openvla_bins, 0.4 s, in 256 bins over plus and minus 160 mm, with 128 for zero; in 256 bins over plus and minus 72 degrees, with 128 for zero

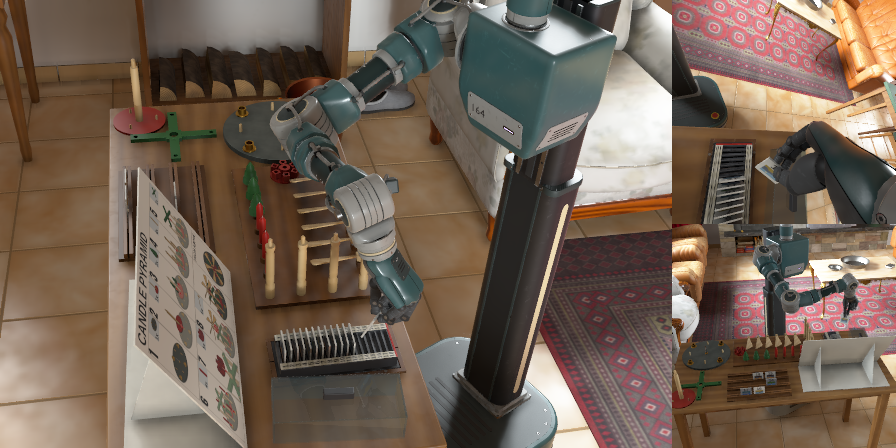R 75 141 1405, -32 67 67, 87 48 -6, 0, tips 15 38 124, 23 53 125, 6 51 125, -10 42 56, -22 42 51. Base. Camera 1155, 5 -78 -63

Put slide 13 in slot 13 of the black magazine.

122 124 132 116 174 149 0 127 128 128 128 128 128 128 128 128 128 128 128 128 128 128 128 128 128
